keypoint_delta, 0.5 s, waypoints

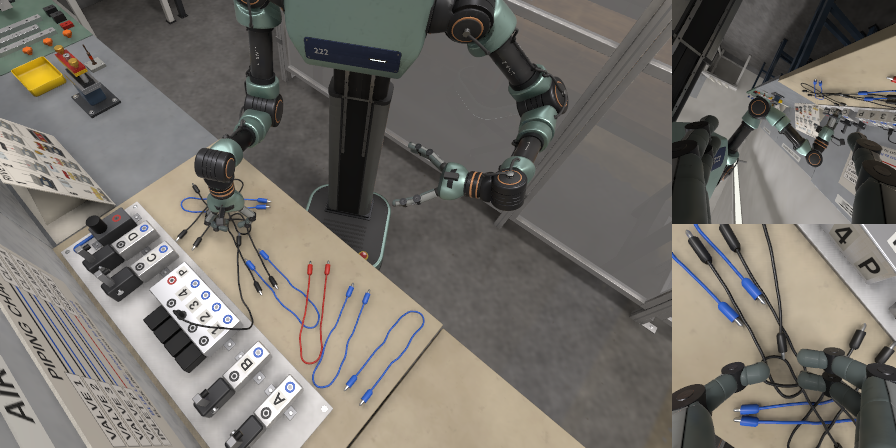R -265 879 506, -3 99 -11, -100 -4 -7, 24, tips 0 -22 129, 12 20 130, -12 20 131. L 192 716 567, -84 35 43, -30 36 -88, 126, tips 0 75 145, 12 -74 147, -12 -74 147. Base. Camera 1780, 2 86 51, 100 -2 0

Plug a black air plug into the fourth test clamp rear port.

R511556470483503544475496541t500500500i500500500m500500500 L500500500 B500500500
